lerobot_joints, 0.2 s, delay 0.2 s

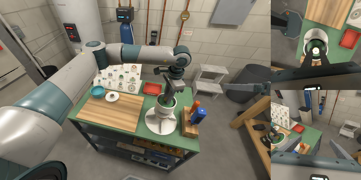R joints 29 51 3 125 -112 88 16, 611 -363 345, 69 35 -63, 37 -92 -11, 128. L joints 88 10 -88 96 -92 92 -159, 554 -58 226, 0 0 -100, 91 42 0, 27. Torso joints 812. Base. Camera 134 17 699, 68 17 -72, 24 -97 0
{"right_j1.pos": 28.7, "right_j2.pos": 50.8, "right_j3.pos": 3.2, "right_j4.pos": 125.2, "right_j5.pos": -112.3, "right_j6.pos": 87.7, "right_j7.pos": 15.5, "right_grip.pos": 100, "left_j1.pos": 88.1, "left_j2.pos": 9.6, "left_j3.pos": -87.7, "left_j4.pos": 96.3, "left_j5.pos": -91.7, "left_j6.pos": 91.9, "left_j7.pos": -158.6, "left_grip.pos": 21, "t1.pos": 812.5, "forward.pos": 0.0, "left.pos": 0.0, "turn_left.pos": 0.0}

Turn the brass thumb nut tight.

{"right_j1.pos": 28.7, "right_j2.pos": 50.8, "right_j3.pos": 3.2, "right_j4.pos": 125.2, "right_j5.pos": -112.2, "right_j6.pos": 87.7, "right_j7.pos": 15.5, "right_grip.pos": 100, "left_j1.pos": 88.2, "left_j2.pos": 9.5, "left_j3.pos": -87.7, "left_j4.pos": 96.2, "left_j5.pos": -91.6, "left_j6.pos": 92.0, "left_j7.pos": -159.2, "left_grip.pos": 30, "t1.pos": 812.5, "forward.pos": 0.1, "left.pos": -0.1, "turn_left.pos": 0.0}
